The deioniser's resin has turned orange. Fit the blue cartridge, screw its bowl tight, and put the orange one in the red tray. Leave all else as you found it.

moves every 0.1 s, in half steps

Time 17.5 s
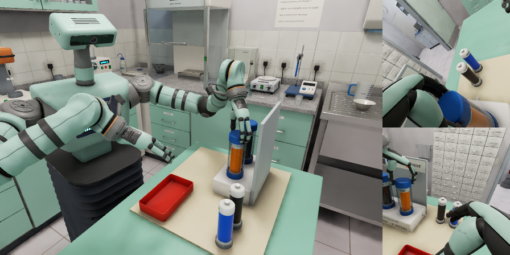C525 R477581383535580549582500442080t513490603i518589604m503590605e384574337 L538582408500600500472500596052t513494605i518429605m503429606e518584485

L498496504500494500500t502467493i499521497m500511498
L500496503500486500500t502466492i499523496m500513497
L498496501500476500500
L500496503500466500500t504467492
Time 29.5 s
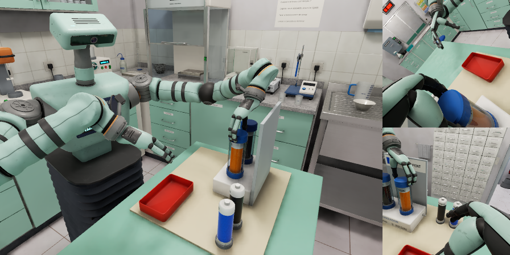C525 R477581383535580549582500442080t513490603i518589604m503590605e384574337 L538581409499600500563501578058t513496605i518426606m503425605e518566477

L496496501500550497500t500499500i500499500m500505500
L497496503500504497500t500494500i500503500m500501500
L498496504502460499500t500481498i500512499m500504499
L498496504502424499500t501469495i500520498m500508499e520546561
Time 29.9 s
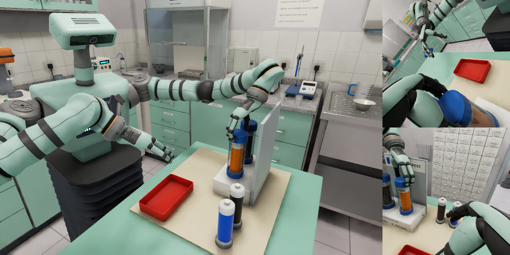C525 R477581383535580549582500442080t513490603i518589604m503590605e384574337 L538581408500600500575500567053t513494605i518429605m503429605e517565475

L498496504500402500500t503467493i499521497m500511498
L497496503500394500500i499521497m501512498
L497496503500394500500t503472495i499520497m501511498
L497496503499392498500t503476496i499517498m501510498e506494547
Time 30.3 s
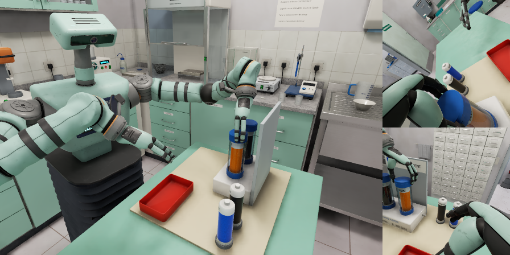C525 R477581383535580549582500442080t513490603i518589604m503590605e384574337 L538581409500600501506499600050t512492605i519429605m503429605e521571492

L496496501499392498500t503480497i498514498m500507499
L496496501500394500500t503484498i498512499m500506499
L496496501500394500500t504487499i499510499m500505499
L496496501500392500500t503488499i499509499
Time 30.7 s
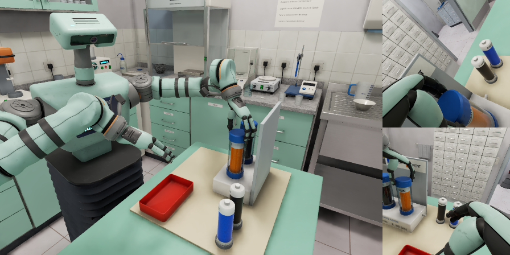C525 R477581384534580549582500442080t513490603i518589604m503590605e384574337 L538581409500600500432500573051t512492604i518428605m503429605e521564495

L498496501500392500500t503489499
L497496500500394500500t503487499i499511499m501507499
L496494501502400499500t502488500i499509500m501505500
L496494501502420499500t500496500i500503500m500502500
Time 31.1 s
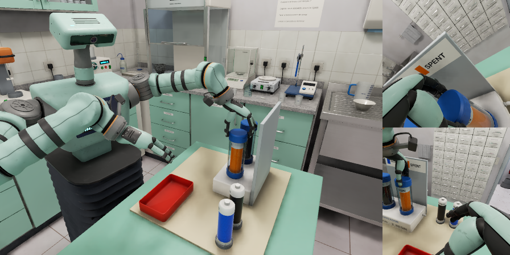C525 R477581384535580549582500442080t513490603i518589604m503590605e384574337 L538581409499600499401499511052t513493604i517428605m503429605e518550484

L498494501502446499500t499500500i500499500m500499500
L498494501502472499500t500501500i500499500m500499500
L497494503502490499500t501502500i500498500m500498500
Lt501502500i500498500m500498500
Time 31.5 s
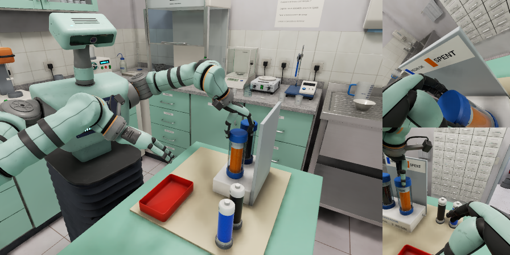C525 R477581383535580549582500442080t513490603i518589604m503590605e384574337 L538580409500600500403500477055t512495604i518426605m503427605e515544478

Lt500506500i500494500m500494500
Lt500505500i500495500m500495500
Lt500503500i500498500m501497500
hold
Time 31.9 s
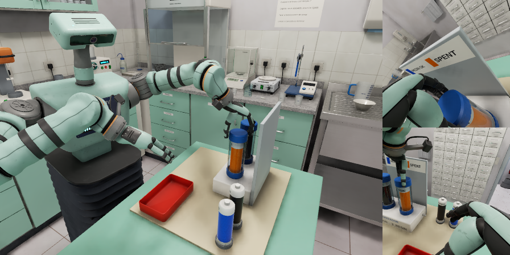C525 R477581383535580549582500442080t513490603i518589604m503590605e384574337 L538580409500600500403500477066t513500605i518421605m503422605e515544478

L498498501500514500500
L498498501500534500500e515538518
L500500503500560500500
L498498504498586501500
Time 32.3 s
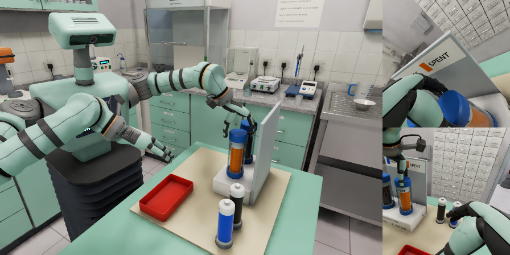C525 R477581383535580549582500442080t513490603i518589604m503590605e384573337 L538580408500600500400500495065t513499605i518422605m504422605e518551483

L498498504498602501500
L500498503500608500500
L500498503500608500500
L498496501500610500500
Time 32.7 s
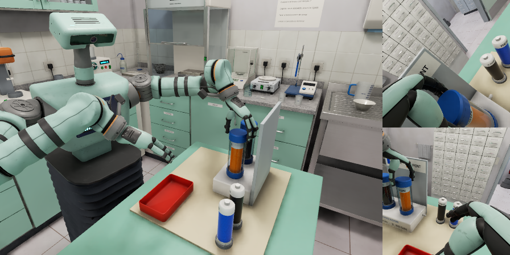C525 R477581384535580549582500442080t513490603i518589604m503590605e384574337 L538580409500600501433499574065t513499605i518422605m504422605e521564495

L498496501498610501500e500548497
L498498501498610501500
L498498501500608500500
L497498500499608498500t500499500i500502500m500501500
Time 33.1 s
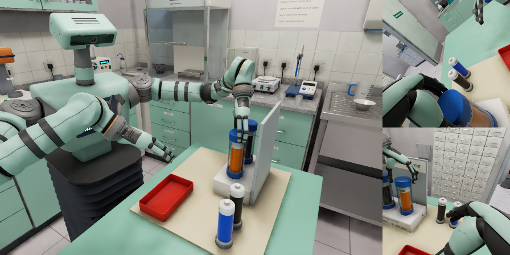C525 R477581384535580549582500442080t513490603i518589604m503590605e384574337 L538580409499600501500499600065t513499605i518422605m504422605e521571491

L497498500499608498500t500495500i500506500m500505500
L497496500500606500500
L494496500500586500500t500495500i500506500m500505500
L494496500500560497500t500495500i500501500m500505500
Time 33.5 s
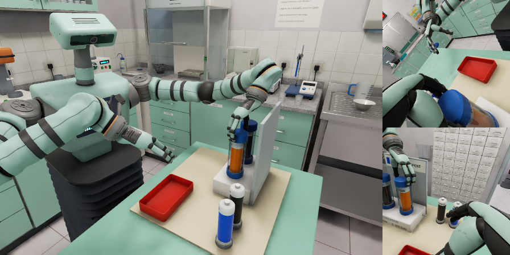C525 R477581383535580549582500442080t513490603i518589604m503590605e384573337 L538581409499600500572501570057t513496605i518427605m504426605e517565474

L497494503500518497500t500499500i500502500m500502500
L497496505502474499500t500486500i500509500m500503500
L497496505502436499500t501473496i500518498m500507499
L498496504502408499500t503466493i499522497m500510498e521546571
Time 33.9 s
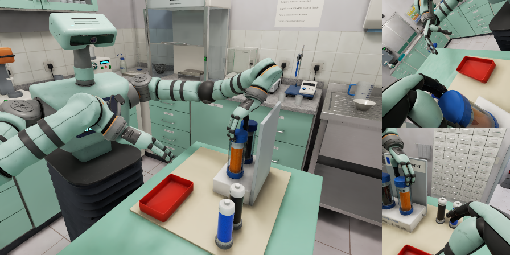C525 R477581383535580549582500442080t513490603i518589604m503590605e384574337 L538580408500600501567500574051t511493605i518429605m504429605e518566478

L498496504500394500500t504469494i499520497m500509498
L497496503499392498500t504471494m500510498
L496496501499392498500t504475496i499519498m500509499
L496496501499390498500t504480497i499515498m500507499e504484536
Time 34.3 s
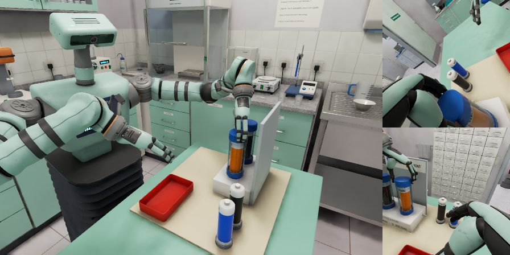C525 R477581383535580549582500442080t513490603i518589604m503590605e384574337 L538580409500600501503499600050t511492605i518429605m503429605e521570494

L496496501500392500500t504484498i499513499m500505499
L497496500498392501500t504487499i499511500m500504500
L496496501499392498500t504488499i500510499
L496496501499392498500t503488499
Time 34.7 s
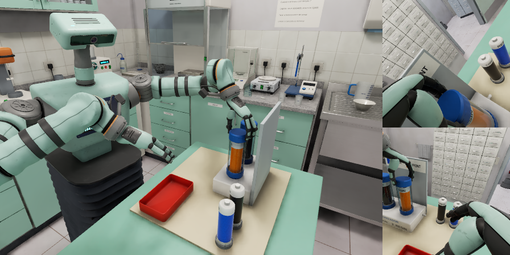C525 R477581384535580549582500442080t513490603i518589604m503590605e384574337 L538580409499600500429499570051t513493605i517428605m503429605e521561494

L497496500500392500500t502485499i500513499m501506499
L496496498500394500500
L497494500500414497500t501493500i500506500m500502500
L497494500500438497500t501500500i500499500m500499500
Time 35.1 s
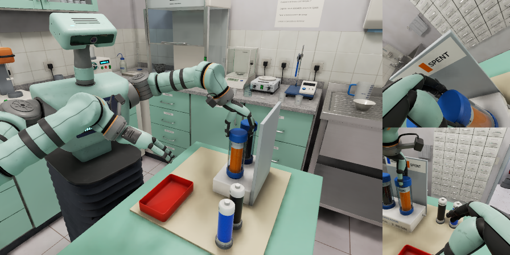C525 R477581383535580549582500442080t513490603i518589604m503590605e384574337 L538580409500600500400500493052t512493605i518429605m503429605e517547482

L496494501502478499500t501501500i500498500m499498500
L497496503500520500500t501501500i500498500m500498500
L498498501498558501500t501502500i500498500m500498500e523556536
L498498501500586500500t500504500i500497500m500496500
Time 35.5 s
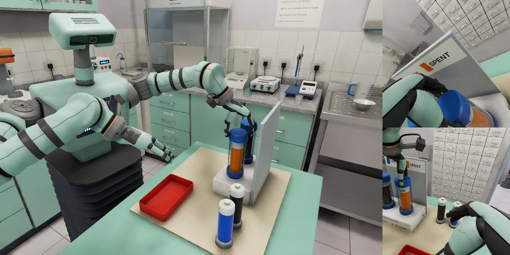C525 R477581383535580549582500442080t513490603i518589604m503590605e384574337 L538580408499600500400499503056t513495605i518426605m503426605e518550483

L498496504500600500500t500505500i500495500m500494500
L498496504500608500500i500497500m500496500
L500498503499610498500
L498498501498610501500m501500500
